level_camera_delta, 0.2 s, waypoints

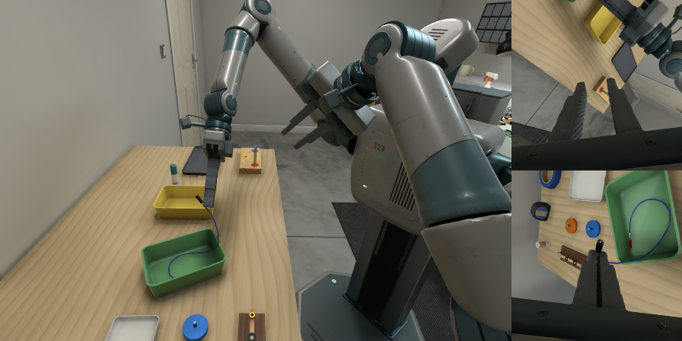R -103 393 527, -7 76 -65, -3 65 76, 2. L 91 218 541, -39 71 59, -69 -65 32, 30. Camera 1403, 2 49 87, 100 -3 0

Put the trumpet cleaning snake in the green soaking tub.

R474551496501517484498 L500500500
